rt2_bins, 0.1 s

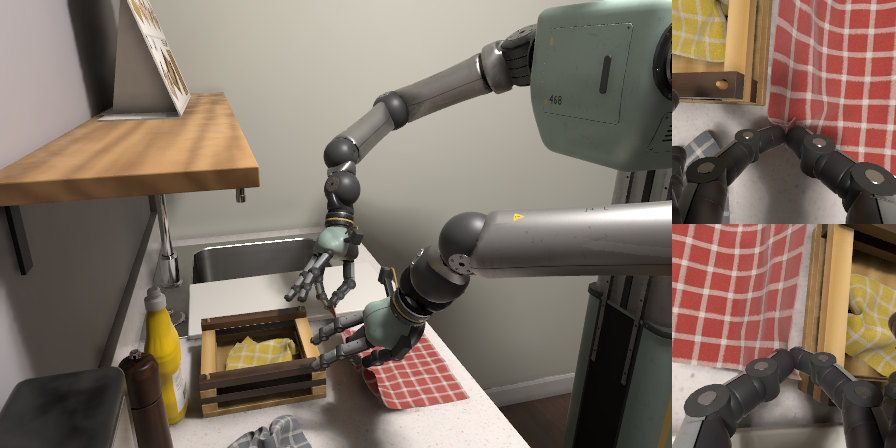R 572 -82 1000, 23 51 -83, 92 16 36, 0, tips 0 -1 143, 23 77 145, 0 10 149, -23 84 143. L 572 120 998, 30 -47 -83, -94 2 -35, 0, tips 0 10 144, 23 -78 145, 0 -6 146, -23 -79 145. Base. Camera 774 753 1465, -23 -91 -33, -97 25 -1

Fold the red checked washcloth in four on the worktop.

0 123 128 129 127 126 127 254 128 128 128 128 128 128 128 128 128 128 128 128 123 128 129 128 126 127 255 128 128 128 128 128 128 128 128 128 128 128 128 128 128 128
